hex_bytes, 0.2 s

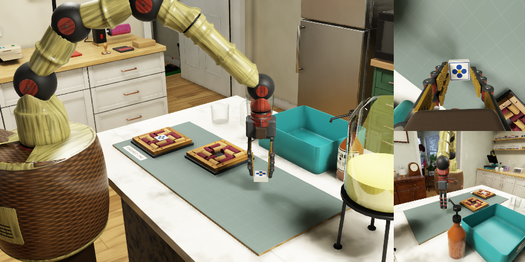R 171 742 1373, 0 100 0, -99 0 12, 45. Base. Camera 832, -2 40 92, 100 5 0

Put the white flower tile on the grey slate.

5809928028018045ECAF6800800800
